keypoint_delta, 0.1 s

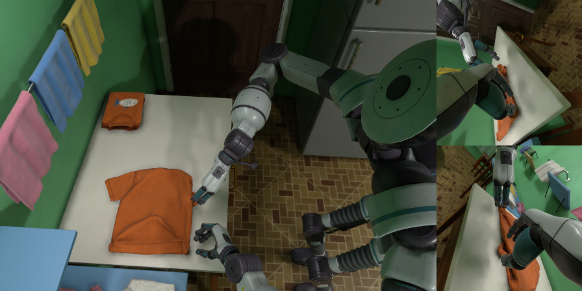R -42 1120 586, -42 91 3, -47 -19 -86, 48, tips 21 24 153, 30 92 155, 6 92 154. L -45 1136 388, -69 72 4, -4 2 -100, 21, tips 22 -37 153, 30 -79 155, 6 -79 154. Base. Camera 1963, 1 81 59, 100 -1 0

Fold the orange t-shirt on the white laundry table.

R500502500496498496502499503t500500500i500500500m500500500 L502504502497497504497498495t500500500i500500500m500500500 B500500500
